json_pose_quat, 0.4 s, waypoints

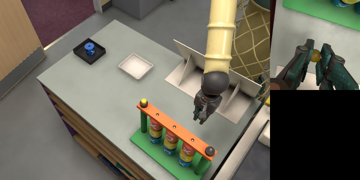R 878 -79 186, 0 0 -100, -18 -98 0, 16. Camera 1402 -37 1045, -48 -32 -82, -52 85 -3
{"arm": {"position": [0.878, -0.079, 0.186], "rotation": [0.001, -0.996, 0.089, 0.001], "gripper": 0.016}}

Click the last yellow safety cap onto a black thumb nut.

{"arm": {"position": [0.980, -0.026, 0.292], "rotation": [0.001, -0.996, 0.089, 0.000], "gripper": 0.000}}
